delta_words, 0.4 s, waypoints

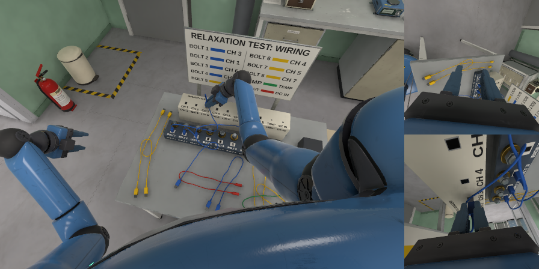R 33 751 609, -56 82 13, -23 0 -97, 15. L -435 622 332, 15 86 49, 27 -51 82, 40. Base. Head -21 60. Camera 1747, 0 87 50, 100 0 0

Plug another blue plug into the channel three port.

R right 1 down 19 tipnear 1 tipright 1 close 15 L down 1 away 4 tipaway 0 B500500500 E500500
